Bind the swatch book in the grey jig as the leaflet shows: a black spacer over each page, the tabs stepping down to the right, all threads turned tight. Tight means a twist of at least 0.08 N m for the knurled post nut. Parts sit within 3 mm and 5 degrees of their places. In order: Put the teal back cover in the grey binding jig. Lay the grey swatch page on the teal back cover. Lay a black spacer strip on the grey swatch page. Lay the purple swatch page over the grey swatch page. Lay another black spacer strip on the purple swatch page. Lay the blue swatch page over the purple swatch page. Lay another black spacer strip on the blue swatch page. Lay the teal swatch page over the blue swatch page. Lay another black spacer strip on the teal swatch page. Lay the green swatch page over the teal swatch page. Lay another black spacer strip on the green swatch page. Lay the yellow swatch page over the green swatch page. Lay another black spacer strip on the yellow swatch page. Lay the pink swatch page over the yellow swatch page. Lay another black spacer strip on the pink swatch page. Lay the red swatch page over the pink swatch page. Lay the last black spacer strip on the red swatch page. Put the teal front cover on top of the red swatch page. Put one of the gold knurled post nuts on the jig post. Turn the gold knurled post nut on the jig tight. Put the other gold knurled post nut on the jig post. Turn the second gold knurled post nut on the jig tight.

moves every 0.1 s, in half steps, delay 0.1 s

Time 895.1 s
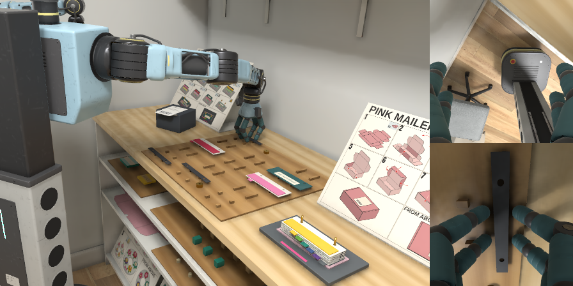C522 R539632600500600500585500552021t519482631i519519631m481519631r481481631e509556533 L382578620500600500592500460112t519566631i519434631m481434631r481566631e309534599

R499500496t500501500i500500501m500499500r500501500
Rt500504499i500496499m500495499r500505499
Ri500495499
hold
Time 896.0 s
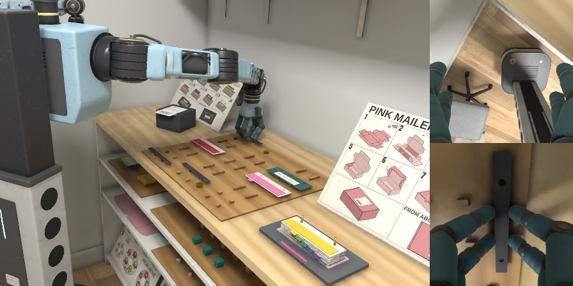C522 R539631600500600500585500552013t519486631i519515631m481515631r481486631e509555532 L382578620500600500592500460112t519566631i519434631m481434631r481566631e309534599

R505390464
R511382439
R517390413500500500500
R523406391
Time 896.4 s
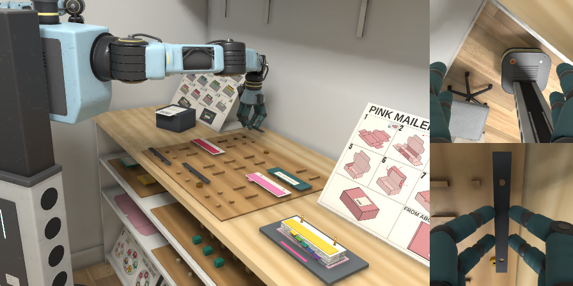C522 R540617596500600500585500552013t519486631i519515631m481515631r481486631e514548525 L382578620500600500592500460112t519566631i519434631m481434631r481566631e309534599

R525430374e533472374
R528454361e525482372
R528474354
R527488350
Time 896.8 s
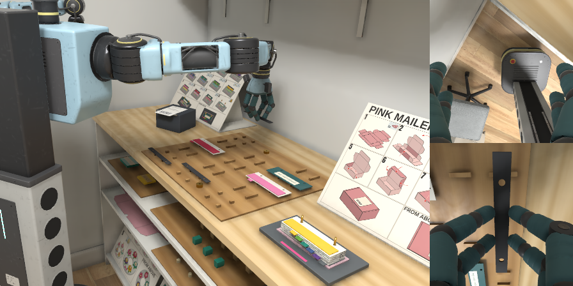C522 R544604579501600501585499552013t519486631i519515631m481515631r481486631e520543505 L382578619500600500592500460112t519566631i519434631m481434631r481566631e309534599

R527494348
R527498348
R527500348
R527500348
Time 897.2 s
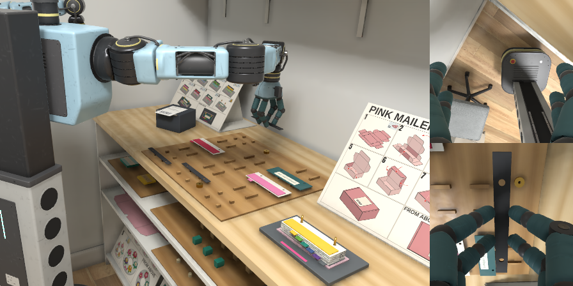C522 R548603556500600501585499552013t519486631i519515631m481515631r481486631e520545484 L382578619500600500592500460112t519566631i519434631m481434631r481566631e309534599

R527500348
R525500347
R525498347
R523498348
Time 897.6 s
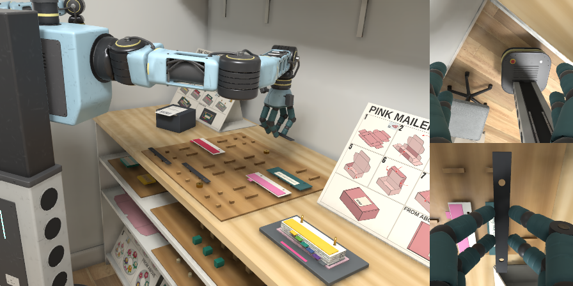C522 R553603534500600501585499552013t519486631i519515631m481515631r481486631e515549466 L382578619500600500592500460112t519566631i519434631m481434631r481566631e309535599

R523498348
R523500348e441524424
R522498346
R523500348
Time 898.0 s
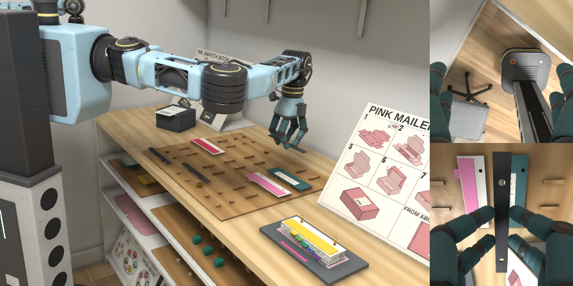C522 R557603510500600501585499552013t519486631i519515631m481515631r481486631e506552452 L382578619500600500592500460112t519566631i519434631m481434631r481566631e309534599

R527500348
R529500350
R532498353
R534498361e476502479
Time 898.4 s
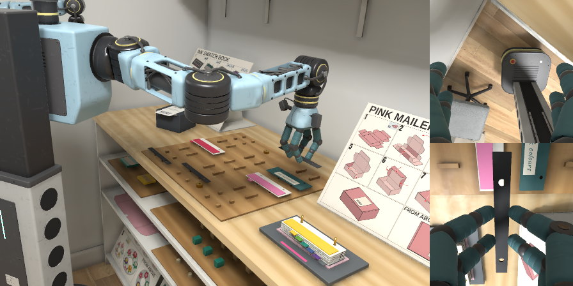C522 R561603487500600501585500552013t519486631i519515631m481515631r481486631e498554444 L382578619500600500592500460112t519566631i519434631m481434631r481566631e309534599

R533498378e484504488
R526498402
R518498433
hold
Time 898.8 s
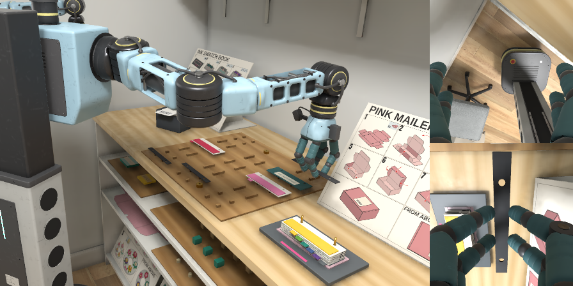C522 R566603468500600501585500552013t519486631i519515631m481515631r481486631e495555441 L382578619500600500592500460112t519566631i519434631m481434631r481566631e309534599

hold
hold
R499498496
hold
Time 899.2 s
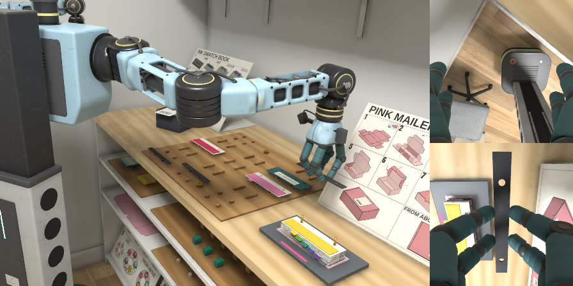C522 R568603463500600500585500552013t519486631i519515631m481515631r481486631e495555441 L382578619500600500592500460112t519566631i519434631m481434631r481566631e309534599

hold
B496500500
B484498500
B467497499
B454496499
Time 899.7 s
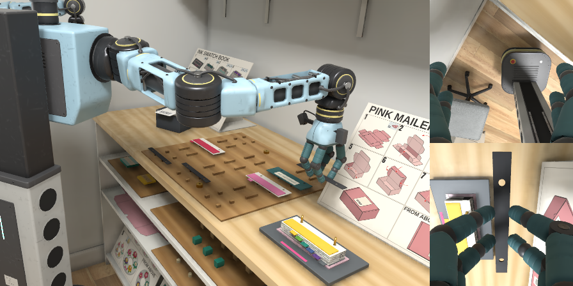C522 R567603462500600499585501552013t519486631i519515631m481515631r481486631e494555439 L381578618500600499592500460112t519566631i519434631m481434631r481566631e308534597

B449495498
R495498495502500500500 B452495499
B464497499
B481499500
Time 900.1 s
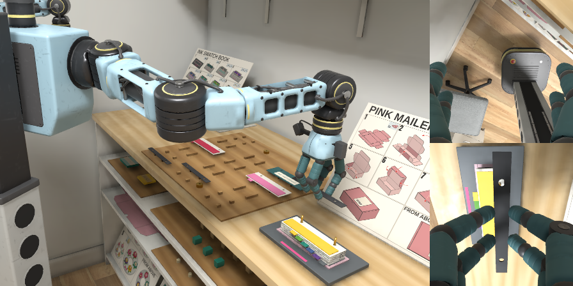C522 R560603440500600501586499552013t519486631i519515631m481515631r481486631e487555419 L375577597500600500592500460112t519566631i519434631m481434631r481566631e302534578

hold
hold
hold
hold
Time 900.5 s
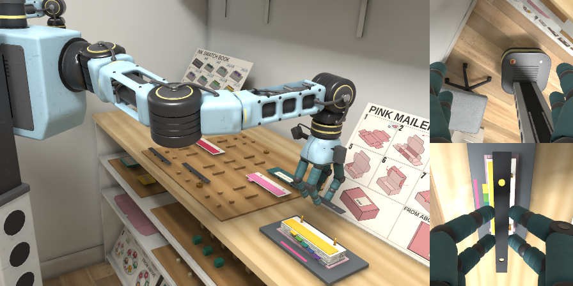C522 R559603437500600500585500552013t519486631i519515631m481515631r481486631e486555415 L374578594500600499592500460112t519566631i519434631m481434631r481566631e301534574

hold
hold
hold
hold
